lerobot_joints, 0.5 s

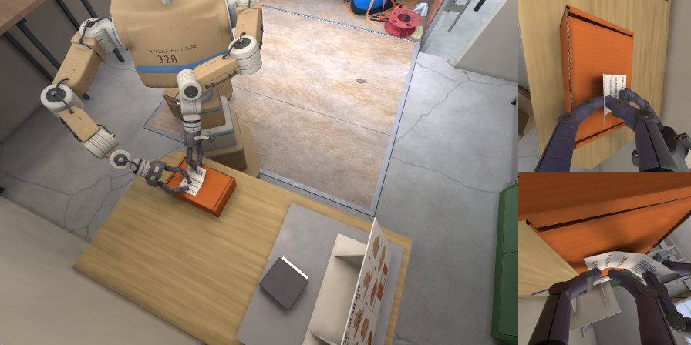R joints 87 29 -100 70 -30 22 8, 563 -86 960, 27 72 -64, -74 58 34, 9, tips 0 -13 146, 0 12 146. L joints 99 -7 -100 77 -66 -22 -39, 507 -39 982, 55 -19 -81, 67 -47 57, 0, tips 0 6 145, 0 -6 146. Torso joints 518. Base. Camera 1003 132 1833, -44 6 -90, 21 98 -4
{"right_j1.pos": 86.6, "right_j2.pos": 28.6, "right_j3.pos": -100.3, "right_j4.pos": 69.7, "right_j5.pos": -29.9, "right_j6.pos": 21.5, "right_j7.pos": 7.8, "right_grip.pos": 7, "right_thumb_x.pos": 0.0, "right_thumb_y.pos": -13.0, "right_thumb_z.pos": 145.8, "right_index_x.pos": 0.0, "right_index_y.pos": 12.3, "right_index_z.pos": 146.2, "left_j1.pos": 99.1, "left_j2.pos": -7.0, "left_j3.pos": -99.6, "left_j4.pos": 77.4, "left_j5.pos": -65.9, "left_j6.pos": -22.5, "left_j7.pos": -39.3, "left_grip.pos": 0, "left_thumb_x.pos": 0.0, "left_thumb_y.pos": 5.9, "left_thumb_z.pos": 145.1, "left_index_x.pos": 0.0, "left_index_y.pos": -5.6, "left_index_z.pos": 145.6, "t1.pos": 517.6, "forward.pos": 0.0, "left.pos": 0.0, "turn_left.pos": 0.0}

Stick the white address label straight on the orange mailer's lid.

{"right_j1.pos": 86.8, "right_j2.pos": 26.5, "right_j3.pos": -101.4, "right_j4.pos": 66.6, "right_j5.pos": -31.4, "right_j6.pos": 23.1, "right_j7.pos": 7.5, "right_grip.pos": 7, "right_thumb_x.pos": 0.0, "right_thumb_y.pos": -13.2, "right_thumb_z.pos": 145.9, "right_index_x.pos": 0.0, "right_index_y.pos": 12.6, "right_index_z.pos": 146.3, "left_j1.pos": 99.1, "left_j2.pos": -7.1, "left_j3.pos": -99.6, "left_j4.pos": 77.2, "left_j5.pos": -65.9, "left_j6.pos": -22.4, "left_j7.pos": -39.4, "left_grip.pos": 0, "left_thumb_x.pos": 0.0, "left_thumb_y.pos": -5.9, "left_thumb_z.pos": 139.1, "left_index_x.pos": 0.0, "left_index_y.pos": 10.5, "left_index_z.pos": 137.5, "t1.pos": 517.5, "forward.pos": 0.0, "left.pos": -0.1, "turn_left.pos": 0.0}
